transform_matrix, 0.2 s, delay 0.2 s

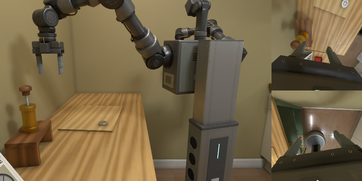R 607 -181 1081, 0 0 -100, 0 -100 0, 110. L -18 748 1169, 0 0 -100, -29 -96 0, 70. Base. Camera -897 639 1283, 93 -28 -23, -28 -96 0
right matrix: 1.000 0.000 0.000 0.607 0.000 -1.000 0.000 -0.181 0.000 0.000 -1.000 1.081; gripper: 0.110
left matrix: 0.957 -0.290 0.001 -0.018 -0.290 -0.957 -0.002 0.748 0.001 0.001 -1.000 1.169; gripper: 0.070
base: 0.000 0.000 0.000

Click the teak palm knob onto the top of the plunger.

done
